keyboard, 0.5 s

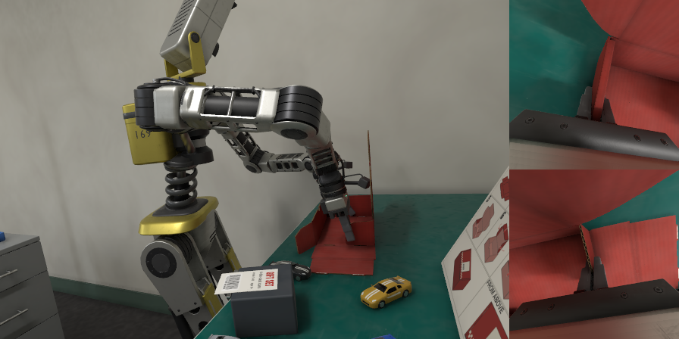R 212 346 830, 22 97 -7, -31 0 -95, 2. L 282 356 1061, 49 86 -17, -32 0 -95, 10. Base. Camera 379, -2 16 99, 99 13 0

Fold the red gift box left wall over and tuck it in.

R> a1 r1 k1 e1 l3 z24 L> r7 x1
